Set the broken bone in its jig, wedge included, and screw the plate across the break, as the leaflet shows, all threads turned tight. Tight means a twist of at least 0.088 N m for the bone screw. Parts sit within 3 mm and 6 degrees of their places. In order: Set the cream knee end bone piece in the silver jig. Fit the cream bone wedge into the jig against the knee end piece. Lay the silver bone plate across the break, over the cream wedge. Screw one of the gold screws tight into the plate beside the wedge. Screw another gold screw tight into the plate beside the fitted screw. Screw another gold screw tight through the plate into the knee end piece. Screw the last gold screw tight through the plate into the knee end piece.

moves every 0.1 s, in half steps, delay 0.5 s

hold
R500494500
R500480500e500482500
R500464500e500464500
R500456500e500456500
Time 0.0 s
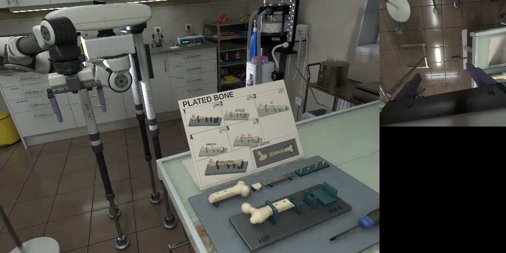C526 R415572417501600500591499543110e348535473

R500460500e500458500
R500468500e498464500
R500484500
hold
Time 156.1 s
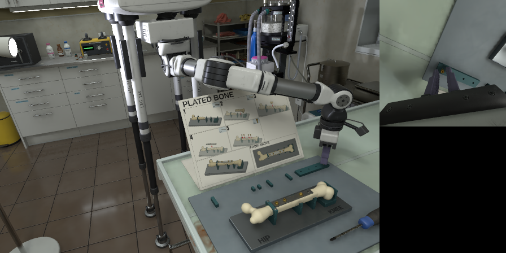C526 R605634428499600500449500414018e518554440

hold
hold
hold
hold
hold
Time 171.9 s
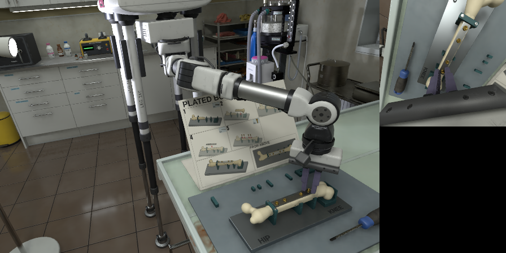C526 R569621380500600501410500543012e499552434

R500500500500388500500
R500500500500386500500
R500500500500386500500
R500500500500388500500
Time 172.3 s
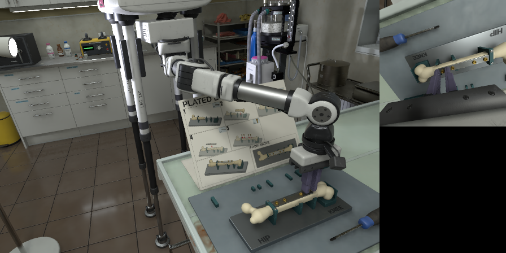C526 R569621380500600501408500461012e498553434

R502500500500388502500
R502500500500386502500
R502500500502386500500
R498500498502388500500
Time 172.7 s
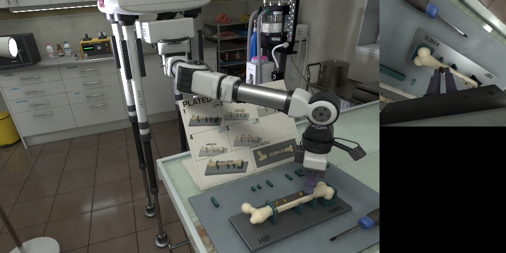C526 R569621380500600500467500406012e498554434

R498500500500388500500
R500500500500386500500
R500500500500386500500
R500502500500388500500
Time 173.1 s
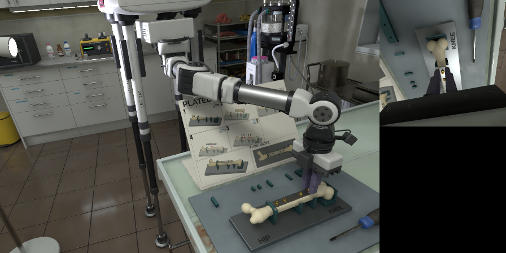C526 R570621380499600500548501412012e498556434

R500502500500388500500
R500500500500394502500
R500498500500432502500
hold
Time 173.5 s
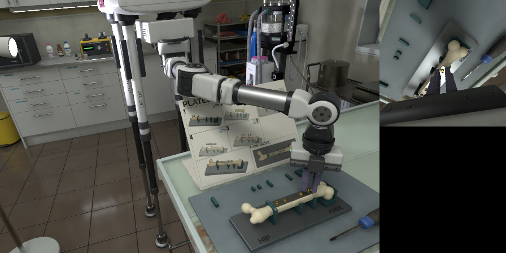C526 R569621379500600500599500487012e498557433

hold
hold
R500500500500500500488
hold
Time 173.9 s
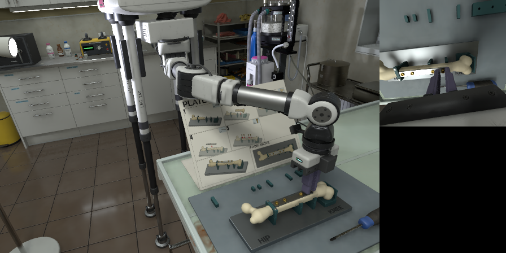C526 R569621379499600500586500552012e498557433

hold
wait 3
R500500500500526500500
R500500500500570500500
R500502500500600498500
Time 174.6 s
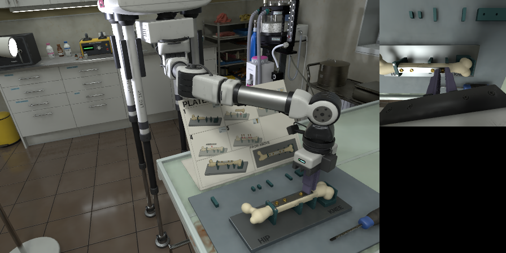C526 R569621379499600500583500556008e498557434

R500502500500610498500
R500502500500614500500
R500502500500614500500
R502502500500612500500
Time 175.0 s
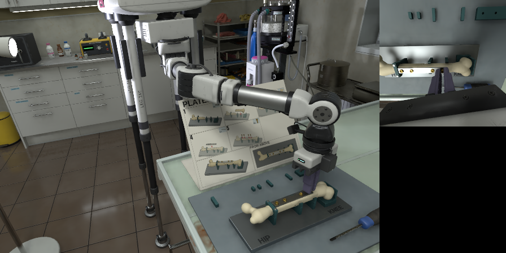C526 R569621379499600500587500549007e498557434

R502502500500612500500
R502502500498614500500
R502502500498614498500
R502502500498612498500
